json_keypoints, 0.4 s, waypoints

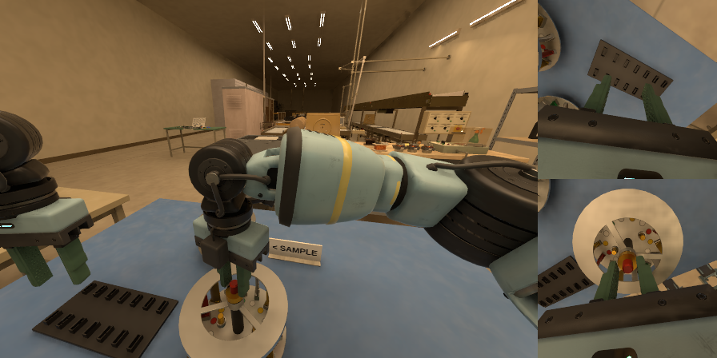R 458 45 156, 0 1 -100, -52 -86 -1, 28. L 452 312 195, -1 0 -100, -1 100 0, 48. Base. Camera 228 -4 434, 94 -4 -35, -5 -100 0
{"right": {"points": [458.4, 44.0, 276.3, 470.7, 65.1, 156.5, 446.1, 24.4, 156.2]}, "left": {"points": [453.8, 312.0, 314.7, 452.0, 346.0, 194.7, 452.7, 278.0, 194.7]}, "base": [0.0, 0.0, 0.000]}

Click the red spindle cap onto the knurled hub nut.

{"right": {"points": [458.0, 42.6, 288.6, 471.1, 66.3, 168.9, 444.5, 22.0, 168.4]}, "left": {"points": [453.7, 311.7, 314.7, 451.8, 345.8, 194.7, 452.5, 277.8, 194.7]}, "base": [-0.4, -0.2, 0.000]}
